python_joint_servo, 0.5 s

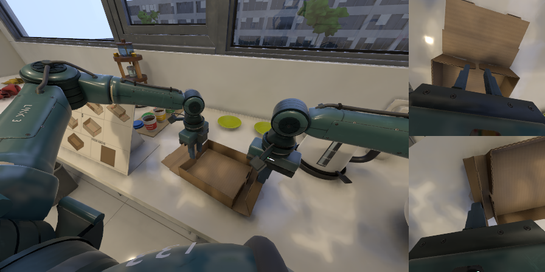R joints 97 25 -93 109 95 -88 98, 391 -50 89, 1 0 -100, 25 97 0, 0. L joints 108 43 -114 105 100 -75 -47, 452 191 57, 1 0 -100, 97 -26 0, 33. Torso joints 247. Base. Head 20 38. Camera 108 29 437, 74 27 -62, 35 -94 0
right.servo_j([1.691, 0.442, -1.626, 1.902, 1.665, -1.537, 1.710])
right.gripper.move(0.000)
left.servo_j([1.879, 0.750, -1.998, 1.826, 1.738, -1.310, -0.826])
left.gripper.move(0.033)
torso.move(0.247)
base.move(0.000, 0.000, 0.000)
head.move(0.353, 0.671)

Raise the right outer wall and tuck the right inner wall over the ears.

right.servo_j([1.700, 0.372, -1.606, 1.834, 1.684, -1.550, 1.711])
left.servo_j([1.855, 0.750, -2.015, 1.825, 1.713, -1.281, -0.823])
left.gripper.move(0.036)
torso.move(0.246)
